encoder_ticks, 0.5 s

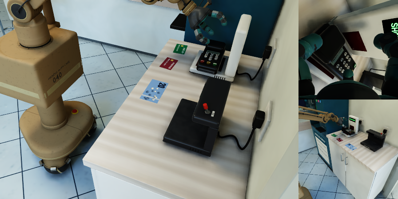R joints -11 49 110 -20 36 79, 888 127 1041, 83 -4 -55, 28 -83 49, 89, tips 0 -55 119, 47 27 120, -48 28 119. Torso joints 44. Camera 1008 -910 1545, -26 70 -66, 93 38 3
1919,2606,3302,1817,2459,2944,89,0,-55,119,47,27,120,-48,28,119,44

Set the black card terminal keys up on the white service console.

1911,2690,3308,1788,2449,2973,90,0,-56,119,47,28,120,-48,29,120,44
